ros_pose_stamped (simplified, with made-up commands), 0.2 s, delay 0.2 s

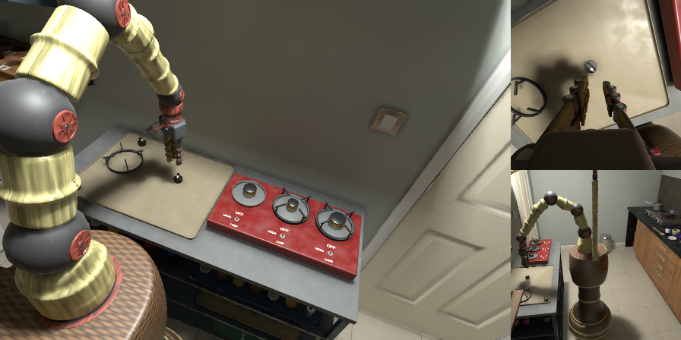R 583 51 148, 1 -1 -100, -42 -91 0, 26. Base. Camera -166 -377 912, 72 11 -68, 28 -95 14
pose: {position: {x: 0.5825, y: 0.0507, z: 0.1482}, orientation: {x: 0.977, y: -0.213, z: 0.007, w: 0.003}}
gripper: {position: 0.0261}
base: {forward: 0.0000, left: 0.0000, turn_left: 0.000}

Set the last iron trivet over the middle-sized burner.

pose: {position: {x: 0.5791, y: 0.1581, z: 0.1389}, orientation: {x: 0.954, y: -0.299, z: 0.004, w: -0.004}}
